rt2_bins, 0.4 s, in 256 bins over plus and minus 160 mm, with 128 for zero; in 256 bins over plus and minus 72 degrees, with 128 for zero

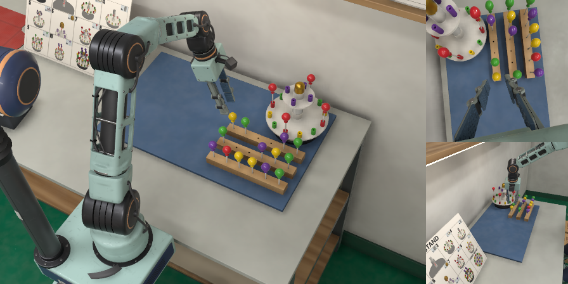R 532 -15 154, 4 -27 -96, -99 -16 0, 39. Base. Camera -441 -613 1421, 51 35 -78, 50 -87 -6

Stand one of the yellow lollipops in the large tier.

0 129 124 111 128 128 128 183 128 128 128
